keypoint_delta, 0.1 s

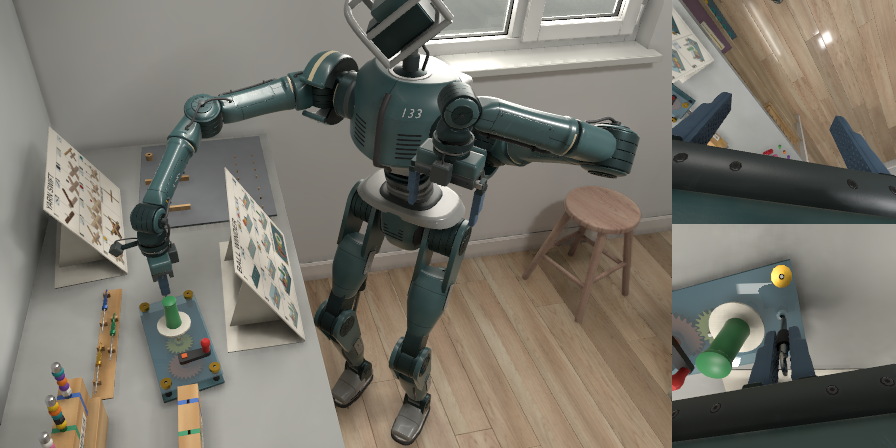R -393 1045 1047, 1 100 0, -40 0 92, 13. L 208 683 900, 0 100 0, 85 0 -53, 110. Base. Camera 1932, 1 63 78, 100 -2 0

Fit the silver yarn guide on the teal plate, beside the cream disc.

R501505498494500512505500488 L500500500 B500500500
